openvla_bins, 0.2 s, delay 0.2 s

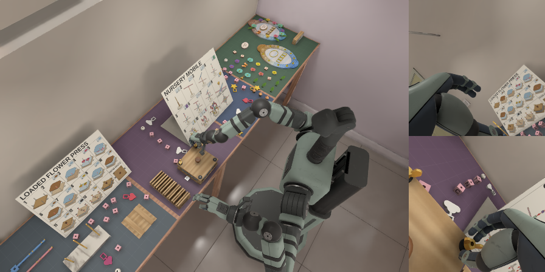R -49 52 1540, -3 51 86, -80 -52 29, 24, tips 13 21 104, 20 57 105, 5 58 105, -8 34 55. L -9 255 1048, -69 14 71, 63 61 48, 63, tips 12 -1 105, 20 -77 105, 5 -77 106, -8 -34 55. Base. Camera 1407, 4 -53 -84

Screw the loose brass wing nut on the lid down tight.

128 124 122 128 128 128 78 128 128 128 128 128 128 128 128 128 128 128 128 128 128 128 128 128 128 200 128 128 128 128 128 128 128 128 128 128 128 128 128 128 128
